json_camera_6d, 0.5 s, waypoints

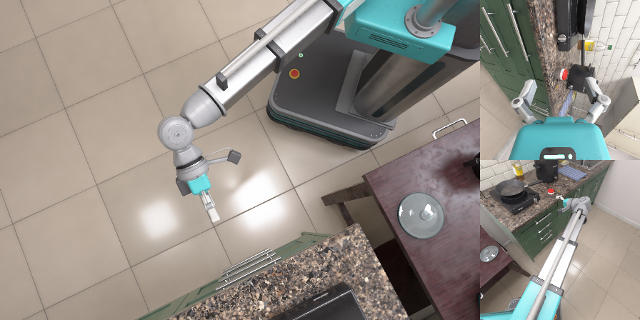R -56 117 788, 39 88 28, 19 22 -96, 70. Camera 1092, 0 -18 -98
{"arm": {"position": [-0.056, 0.117, 0.788], "rotation": [0.904, -0.421, 0.080, 0.187, 0.218, -0.958], "gripper": 0.070}}

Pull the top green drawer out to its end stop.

{"arm": {"position": [-0.056, 0.139, 0.913], "rotation": [0.904, -0.421, 0.076, 0.179, 0.209, -0.961], "gripper": 0.070}}
